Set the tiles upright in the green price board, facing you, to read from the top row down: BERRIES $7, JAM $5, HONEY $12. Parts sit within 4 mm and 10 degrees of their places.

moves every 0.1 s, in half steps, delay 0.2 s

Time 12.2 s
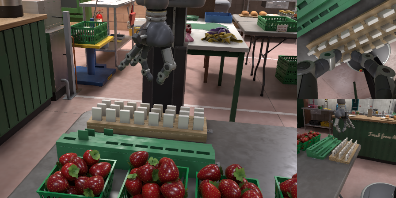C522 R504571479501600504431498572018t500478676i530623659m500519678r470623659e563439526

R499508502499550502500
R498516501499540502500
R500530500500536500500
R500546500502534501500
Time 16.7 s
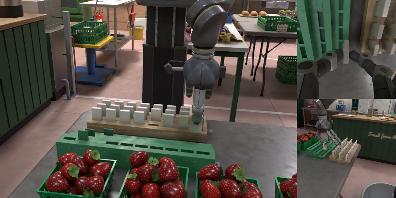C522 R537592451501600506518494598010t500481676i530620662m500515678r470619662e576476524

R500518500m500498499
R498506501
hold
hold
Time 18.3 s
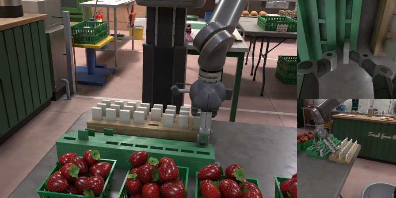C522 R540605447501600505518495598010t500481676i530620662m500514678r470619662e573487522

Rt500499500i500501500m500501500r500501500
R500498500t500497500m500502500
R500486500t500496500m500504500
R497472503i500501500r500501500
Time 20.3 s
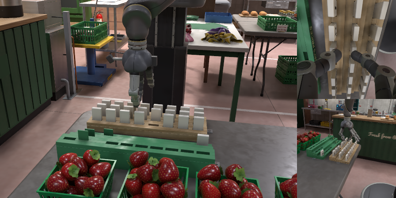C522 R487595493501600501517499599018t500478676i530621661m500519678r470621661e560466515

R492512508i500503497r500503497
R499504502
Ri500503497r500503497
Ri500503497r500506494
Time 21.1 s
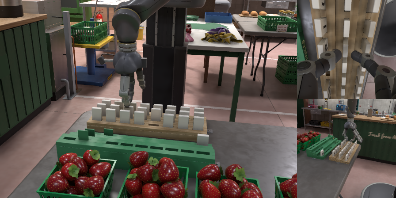C522 R482598497501600502517498598018t500478676i530617664m500519678r470619662e558468513

R498522499
R498516499
R500508500i500505496
R500504500i500505496
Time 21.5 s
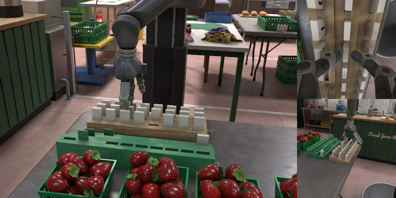C522 R482603497501600502517498598018t500478676i530619662m500519678r470619662e557472513

hold
R500500500
Rt500504500m500496500
Rt500505500m500495500
Rt500505500m500495500
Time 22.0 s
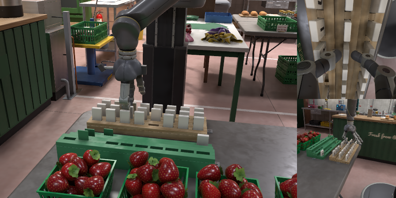C522 R482604497501600502517498598018t500478676i530623659m500519678r470619662e556473512

Rt500505500m500495500
Rt500501499m500498499
Ri500501499r500505496
R500498500t500500499r500504496
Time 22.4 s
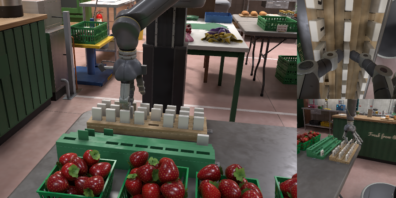C522 R482604497501600502517498598009t500483676i530623659m500515679r470619662e556472512

R500488500i500500499r500503497
R500474500
R502450501i500501499e512466509
R503428497
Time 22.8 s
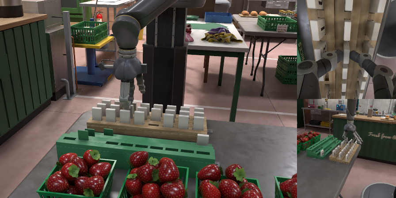C522 R482601497501600502517498598010t500482676i530619662m500515678r470618663e557470513

R514416485r500504496
R526418472
R546446454502500501500
R562478438
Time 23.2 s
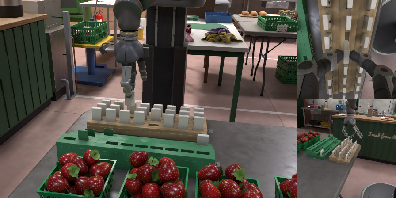C522 R484586494501600501517499598010t500482676i530619662m500515678r470617663e560461516

R571506430504500499500e537526516
R569524430
R569530430502500499500
R571530430
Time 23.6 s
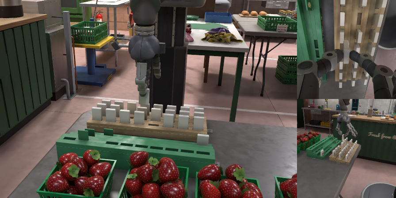C522 R498583481501600504518496598010t500482676i530619662m500515678r470616664e567458521

R570530432502500501500
R568530432502500501500
R569530430501500498500
R566530431501500498500
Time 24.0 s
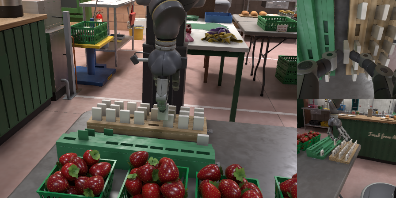C522 R513589466500600506518494598010t500482676i530619662m500515678r470616664e571467522

R562528438
R551528450e497544495
R531528469
R509524490
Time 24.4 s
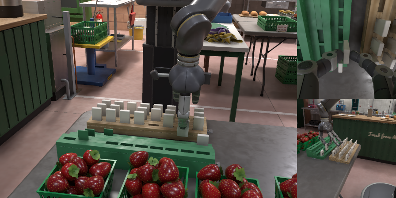C522 R529597451501600508518492598010t500482676i530619662m500515678r470616664e571480520

R500514500
hold
hold
hold
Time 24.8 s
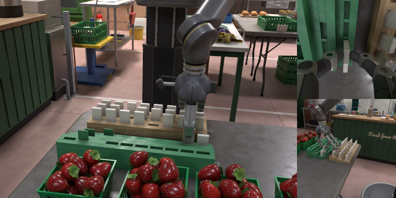C522 R530600449501600507518493598010t500482676i530619662m500515678r470616664e570483520

R498502499
R500508500
R500514500
R500516500
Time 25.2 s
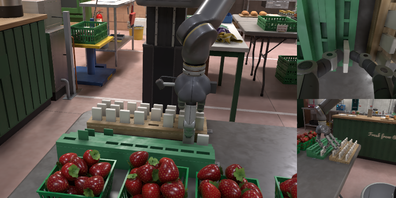C522 R530601449501600507518493598010t500482676i530619662m500515678r470616664e570483520

R498516499
R500512500
R500506500
hold
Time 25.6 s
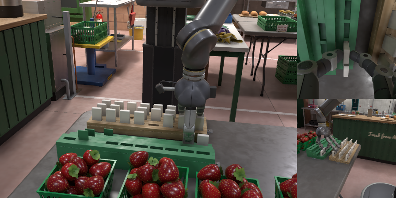C522 R530604449501600507518493598010t500482676i530619662m500515678r470616664e569485520

hold
R500500500i500502498m500499500r500505496
R500502500i500501499r500502499
R500500500t500499500i500501500m500501500r500500501
R500496500t500497500m500502500r500498501
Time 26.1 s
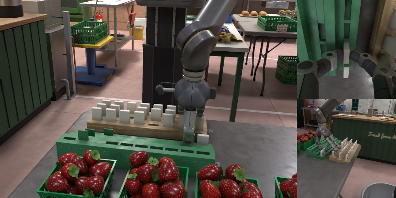C522 R530605449501600507518493598010t500482676i530619662m500515678r470618663e569486520

R500486500t500496500m500503500
R497472503t500497500i500501500m500503500
R488454515i500503498m500503500r500507495
R474446534i500504497r500506496
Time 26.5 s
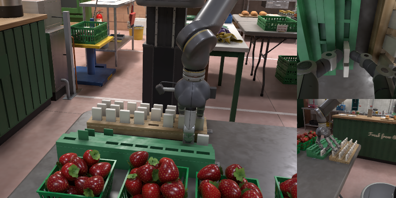C522 R530604449501600507518493598014t500480676i530619662m500517678r470612667e570485520

R458458557r500512491e515452512
R442478575i500503497r500509492e513464512
R436494584
R436502588i500503497r500504496
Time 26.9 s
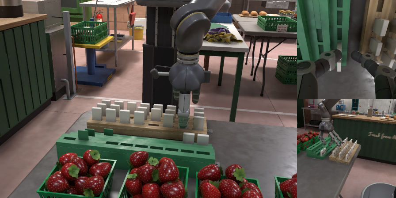C522 R523593459501600506518494598018t500478676i530622660m500520678r470619662e573473522

R435506588i500504496r500503497
R435506586500500500500r500503497
R435504586e488490492
R435504588i500503497r500503497e484494489
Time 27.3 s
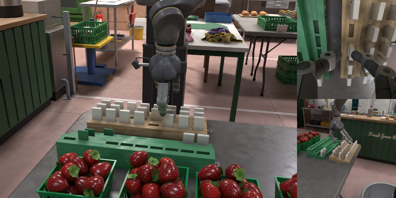C522 R510594475501600506518494598018t500478676i530621660m500520678r470620662e572469522

R435506586r500503497e474492482
R438508585r500503497
R440510577499500502500
R448514569i500503497r500505496
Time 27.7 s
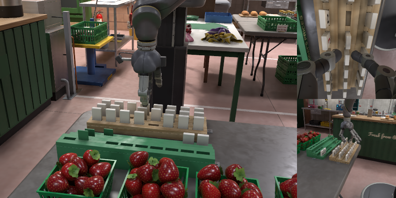C522 R496595494502600505518495598018t500478676i530621660m500520678r470617663e568466520

R466518547
R481518524
R493512511i500503497r500505496
Rr500504496
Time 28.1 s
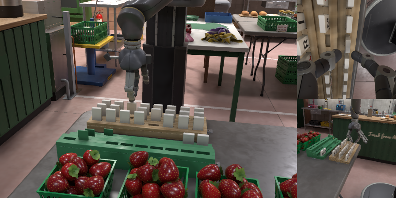C522 R485598509501600504517495598018t500478676i530620661m500520678r470619662e561467515

R500500500i500503497
Ri500503497r500504496
R500502500i500503497
R500512500
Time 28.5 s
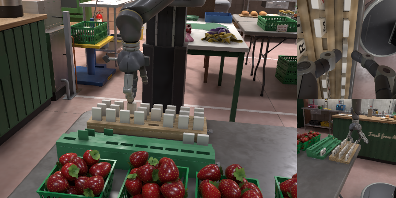C522 R484599510501600505518495598018t500478676i530618663m500520678r470621661e560469515

R500522500
R500526500
R501522498
R500514500i500506495
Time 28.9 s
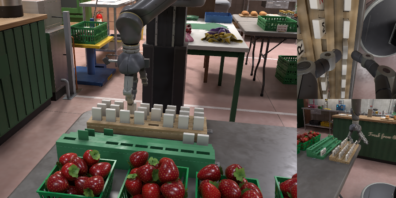C522 R484602510501600505518495598018t500478676i530616665m500520678r470621660e560471514

R500508500
R500504500e500508500
Ri500505496e502504501
Ri500505496
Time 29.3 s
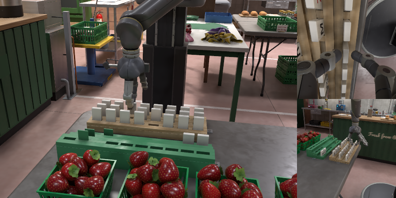C522 R484606510501600505518495598018t500478676i530617663m500520678r470621660e559473514

Rt500504500i500506495m500496500r500503497
Rt500505500m500495500
Rm500495500
Rt500505500m500495500r500504496
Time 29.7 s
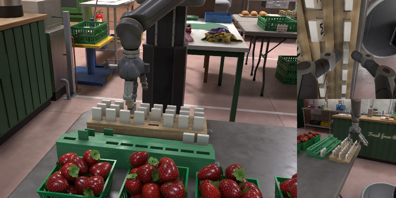C522 R484606510501600505518495598017t500479676i530622660m500519678r470621660e560474514

Rt500499500m500499500
Rt500500499i500499500m500498499r500504497
R500498500i500499501r500503497
R500488500t500502500i500497502m500498499r500502498
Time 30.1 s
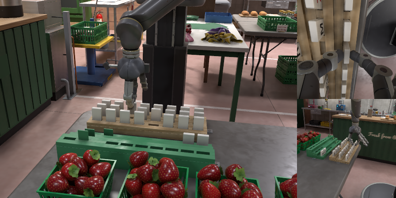C522 R484606510501600505518495598009t500483676i530624657m500515679r470620661e560474514

R500474500t500502500i500497502
R500448500r500498501
R501426496i500499501e510444515
R512416478e520438524
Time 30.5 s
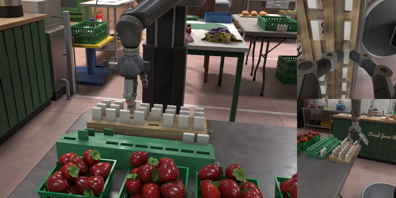C522 R484602510501600505518495598009t500482676i530621660m500515678r470622659e560468515

R526422459e526444528
R538448436
R547478418502500499500
R554500409
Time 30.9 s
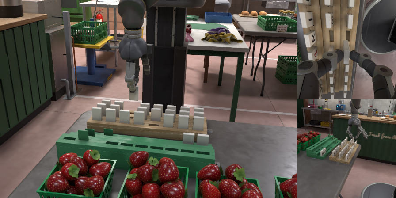C522 R488585503501600505518495598009t500482676i530620660m500515678r470620660e566457520

R553510411
R553514413500500500500
R553516411
R554516409500500500500e507538498
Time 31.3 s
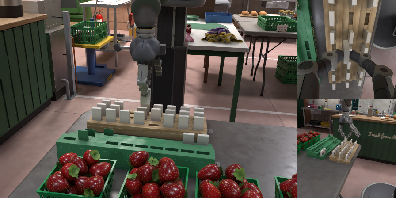C522 R498584487501600506518494598009t500482676i530620661m500515678r470620660e569460522

R553514411e502542494
R553518413e494540490
R549524418e489546487
R541540434
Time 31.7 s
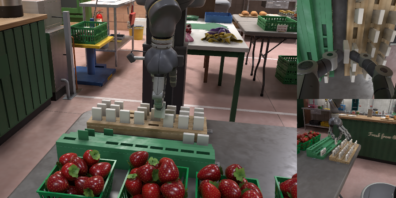C522 R511588464501600507518493598009t500482676i530620661m500515678r470620660e570470520

R529550454
R513544476
R502532492
R498518499
